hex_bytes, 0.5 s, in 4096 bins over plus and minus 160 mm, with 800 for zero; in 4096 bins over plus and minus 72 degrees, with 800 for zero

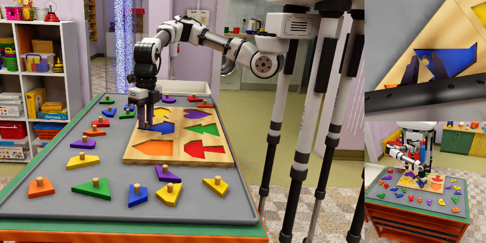R -105 343 923, 0 100 0, 58 0 81, 27. Base. Camera 388, 1 34 94, 100 -4 0

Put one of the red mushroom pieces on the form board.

89A7D16C38007FF792BF8800800800
